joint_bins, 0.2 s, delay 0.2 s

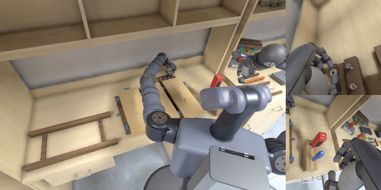R joints 146 35 -87 116 -70 95 -98, 360 -81 1135, 0 0 -100, 100 0 0, 10, tips 18 29 106, 18 65 108, 6 43 74, -10 40 66, -22 39 59. L joints 83 26 -86 34 108 -54 -39, 754 256 774, 0 0 -100, -78 62 0, 4, tips 18 -33 106, 19 -60 108, 6 -43 67, -10 -41 59, -21 -40 54. Torso joints 534. Base. Camera -314 183 1624, 66 19 -72, 28 -96 1

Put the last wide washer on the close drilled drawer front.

128 128 128 128 128 128 128 27 128 128 128 128 128 128 128 128 128 128 128 128 128 128 128 136 140 124 152 128 123 137 0 128 128 128 128 128 128 128 127 127 128 127 127 128 128 128 128 128 128 128
